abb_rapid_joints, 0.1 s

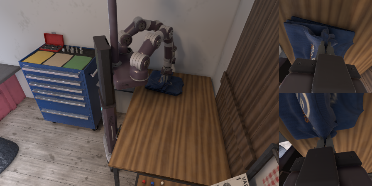R joints -34 54 20 90 0 16 -22, 395 35 935, 0 0 -100, 82 -58 0, 10. L joints 3 52 39 57 0 33 52, 520 210 936, 0 0 -100, 82 -58 0, 10. Torso joints 884. Base. Camera -278 -1122 1865, 27 72 -64, 95 -32 3
T_ROB_R: MoveAbsJ [-33.8,54.3,19.9,89.6,0.5,16.0,-21.6], vmax, fine, tool0;
T_ROB_R: g_MoveTo 10.2;
T_ROB_L: MoveAbsJ [2.5,51.7,38.9,56.6,0.0,32.9,52.1], vmax, fine, tool0;
T_ROB_L: g_MoveTo 10.3;
Set_torso [883.9];
Set_base [0.0,0.0,0.0];

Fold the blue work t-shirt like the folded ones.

T_ROB_R: MoveAbsJ [-33.7,54.3,19.9,89.6,0.5,16.1,-21.7], vmax, fine, tool0;
T_ROB_R: g_MoveTo 6.4;
T_ROB_L: MoveAbsJ [2.5,51.9,38.8,56.4,0.0,33.0,52.2], vmax, fine, tool0;
T_ROB_L: g_MoveTo 6.8;
Set_base [0.2,0.1,0.0];
